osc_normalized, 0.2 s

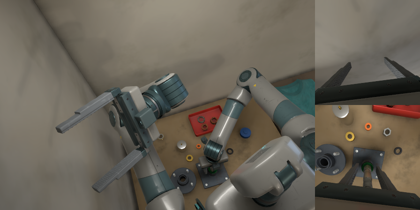R 327 -39 63, 0 -1 -100, -22 -98 1, 66. L 238 323 946, -36 88 30, -60 3 -80, 128. Camera -9 212 1379, 53 -12 -84, -45 -88 -16

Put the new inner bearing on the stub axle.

[0.002, -0.002, 0.074, 0.000, 0.000, 0.000, -0.04, 0.000, 0.000, 0.000, 0.000, 0.000, 0.000, -1.00]
